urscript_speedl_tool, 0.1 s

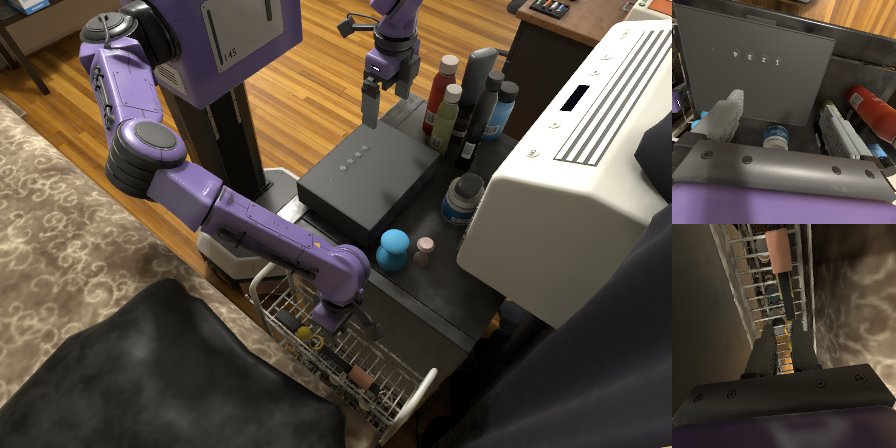R -1 805 274, -5 99 -13, -61 -14 -78, 21. L 95 526 613, 0 100 -1, 64 0 77, 94. Camera 1525, 0 84 55, 100 0 0

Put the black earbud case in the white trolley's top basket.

speedl(in_tool([0.022, -0.056, -0.225, 0.01, 0.12, 0.01]), a=5) # right
rq_move(197) # right
speedl(in_tool([0.131, 0.118, -0.001, 0.00, 0.00, 0.00]), a=5) # left
rq_move(0) # left
